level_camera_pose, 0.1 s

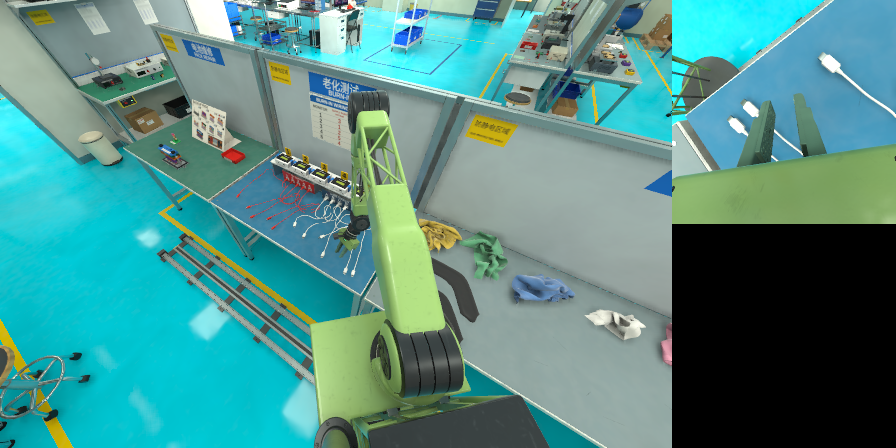R 13 1020 593, -41 87 -29, -58 0 81, 26. Base. Head -10 52. Camera 1088, 0 79 62, 100 0 0
R503755398459587471442500581026 B500500500 E500500

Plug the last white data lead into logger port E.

R511756390468587461424501565026
